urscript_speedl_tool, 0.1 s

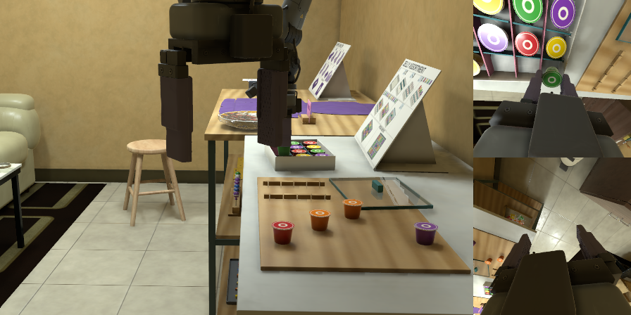R -8 111 520, 0 100 0, -80 0 -60, 94. L 127 318 1461, 2 98 -20, 8 -20 -98, 39. Base. Camera 389, 0 24 97, 100 -1 0

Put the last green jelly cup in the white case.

speedl(in_tool([0.000, 0.000, 0.000, 0.00, 0.00, 0.00]), a=5) # right
rq_move(0) # right
speedl(in_tool([0.007, -0.019, 0.076, 0.00, 0.00, 0.00]), a=5) # left
rq_move(152) # left
set_base([0.000, 0.000, 0.00])
